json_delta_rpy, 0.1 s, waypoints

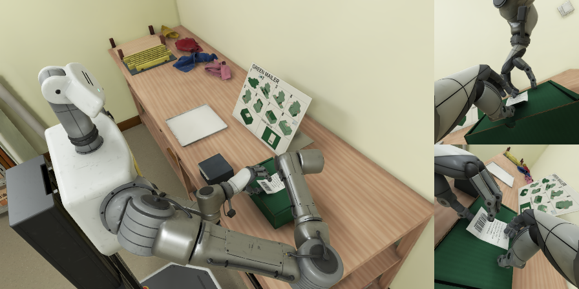R 603 -95 100, 0 -2 -100, 24 97 -2, 55, tips 13 16 134, 24 89 135, 6 85 135, -11 86 132. L 523 -59 114, 72 -8 -69, -69 -12 -71, 31, tips 15 -26 134, 25 -73 135, 6 -73 136, -12 -74 132. Base. Camera 92 -659 1016, 30 67 -68, 85 -51 -13

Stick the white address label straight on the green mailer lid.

{"right": {"position": {"x": -14.6, "y": -2.3, "z": -14.1}, "rotation": {"roll": -1.5, "pitch": 0.8, "yaw": -0.1}, "grip": 0.54, "thumb": {"thumb_x": -0.1, "thumb_y": 0.6, "thumb_z": 0.1}, "index": {"index_x": 0.5, "index_y": -4.4, "index_z": 0.0}, "middle": {"middle_x": 0.3, "middle_y": 4.7, "middle_z": 2.4}, "ring": {"ring_x": -0.1, "ring_y": 0.6, "ring_z": 0.0}}, "left": {"position": {"x": -2.4, "y": 0.0, "z": -0.1}, "rotation": {"roll": -0.1, "pitch": -0.8, "yaw": 0.4}, "grip": 0.28, "thumb": {"thumb_x": -0.1, "thumb_y": -1.9, "thumb_z": 0.0}, "index": {"index_x": 0.0, "index_y": 0.4, "index_z": 0.0}, "middle": {"middle_x": 0.0, "middle_y": -0.1, "middle_z": 0.0}, "ring": {"ring_x": 0.0, "ring_y": -0.1, "ring_z": 0.0}}, "base": {"forward": 0.1, "left": 0.0, "turn_left": 0.0}}
